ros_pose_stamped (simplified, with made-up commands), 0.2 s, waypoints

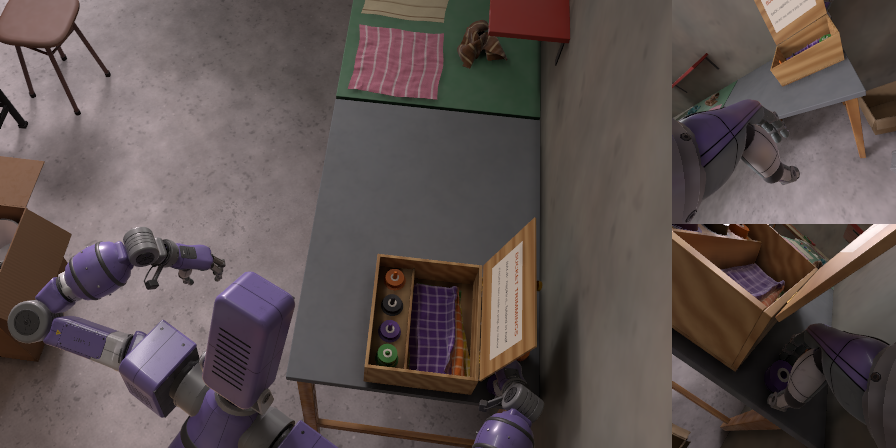R 566 -420 799, 0 0 -100, 83 55 0, 57, tips 15 11 124, 24 83 125, 6 82 125, -10 40 66. L 317 302 950, 0 0 -100, -79 61 0, 49, tips 15 -14 124, 24 -79 126, 6 -79 125, -10 -40 66. Base. Camera -103 -427 2583, 39 29 -87, 59 -81 -1
right_pose: {position: {x: 0.5658, y: -0.4200, z: 0.7986}, orientation: {x: 0.474, y: 0.881, z: 0.000, w: 0.001}}
right_gripper: {position: 0.0566}
right_thumb: {thumb_x: 0.0146, thumb_y: 0.0109, thumb_z: 0.1244}
right_index: {index_x: 0.0238, index_y: 0.0826, index_z: 0.1253}
right_middle: {middle_x: 0.0060, middle_y: 0.0824, middle_z: 0.1254}
right_ring: {ring_x: -0.0098, ring_y: 0.0404, ring_z: 0.0662}
left_pose: {position: {x: 0.3166, y: 0.3016, z: 0.9498}, orientation: {x: 0.440, y: -0.898, z: 0.002, w: 0.000}}
left_gripper: {position: 0.0494}
left_thumb: {thumb_x: 0.0151, thumb_y: -0.0144, thumb_z: 0.1244}
left_index: {index_x: 0.0240, index_y: -0.0789, index_z: 0.1255}
left_middle: {middle_x: 0.0060, middle_y: -0.0787, middle_z: 0.1252}
left_ring: {ring_x: -0.0100, ring_y: -0.0404, ring_z: 0.0659}
base: {forward: 0.0000, left: 0.0000, turn_left: 0.000}

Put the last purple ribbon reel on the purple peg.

right_pose: {position: {x: 0.5659, y: -0.4200, z: 0.7990}, orientation: {x: 0.474, y: 0.881, z: 0.000, w: 0.002}}
right_gripper: {position: 0.0469}
right_thumb: {thumb_x: 0.0147, thumb_y: 0.0169, thumb_z: 0.1244}
right_index: {index_x: 0.0238, index_y: 0.0776, index_z: 0.1253}
right_middle: {middle_x: 0.0060, middle_y: 0.0774, middle_z: 0.1254}
right_ring: {ring_x: -0.0098, ring_y: 0.0405, ring_z: 0.0662}
left_gripper: {position: 0.0496}
left_thumb: {thumb_x: 0.0152, thumb_y: -0.0149, thumb_z: 0.1244}
left_index: {index_x: 0.0240, index_y: -0.0790, index_z: 0.1255}
left_middle: {middle_x: 0.0060, middle_y: -0.0783, middle_z: 0.1251}
left_ring: {ring_x: -0.0100, ring_y: -0.0404, ring_z: 0.0660}
base: {forward: 0.0001, left: 0.0001, turn_left: 0.000}
